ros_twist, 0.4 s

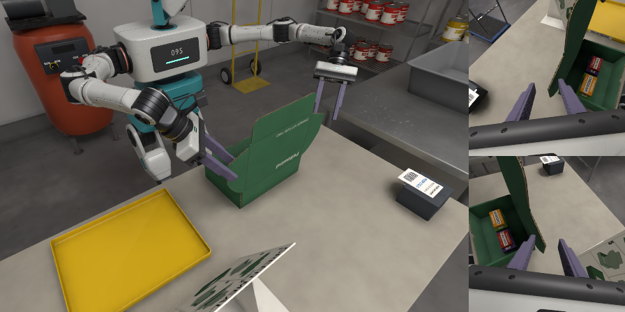R 691 -168 236, 32 56 -76, 84 -54 -5, 53. L 682 236 237, 34 -55 -76, -82 -58 5, 53. Base. Camera 1111 -498 734, -59 48 -65, 63 78 1

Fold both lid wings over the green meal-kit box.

right_twist: {linear: {x: -0.046, y: 0.039, z: -0.024}, angular: {x: -0.08, y: 0.01, z: 0.03}}
right_gripper: {position: 0.004}
left_twist: {linear: {x: -0.042, y: -0.040, z: -0.024}, angular: {x: 0.08, y: 0.01, z: -0.05}}
left_gripper: {position: 0.006}
cmd_vel: {linear: {x: 0.000, y: 0.000}, angular: {z: 0.000}}
